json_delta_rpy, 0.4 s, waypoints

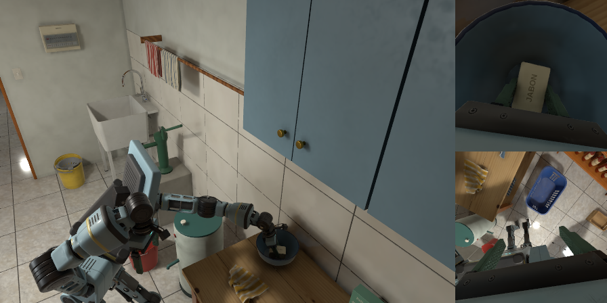R 370 -252 505, 0 0 -100, 0 -100 0, 110. L 780 313 34, 37 3 -93, 9 -100 0, 54. Camera 795 -913 1345, -20 84 -51, 97 23 0

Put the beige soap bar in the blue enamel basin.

{"right": {"position": {"x": -0.2, "y": -0.2, "z": 0.1}}, "left": {"position": {"x": 0.0, "y": 0.0, "z": 2.0}, "rotation": {"roll": 0.0, "pitch": -0.1, "yaw": -0.1}, "grip": 0.66}}
